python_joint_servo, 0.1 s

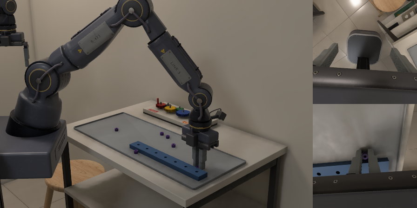R joints 101 34 2 89 3 38 -52, -17 -659 20, 0 0 -100, -76 -64 0, 12. L joints -34 34 -6 91 -15 67 37, 445 27 242, 0 0 -100, 0 -100 0, 110. Torso joints 539. Base. Camera -1173 -499 615, 95 -2 -32, -3 -100 -1
right.servo_j([1.767, 0.587, 0.035, 1.552, 0.061, 0.656, -0.912])
right.gripper.move(0.012)
left.servo_j([-0.597, 0.585, -0.102, 1.586, -0.270, 1.161, 0.639])
left.gripper.move(0.110)
torso.move(0.539)
base.move(0.000, 0.000, 0.000)

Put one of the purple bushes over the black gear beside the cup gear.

right.servo_j([1.767, 0.549, 0.034, 1.557, 0.060, 0.689, -0.914])
right.gripper.move(0.000)
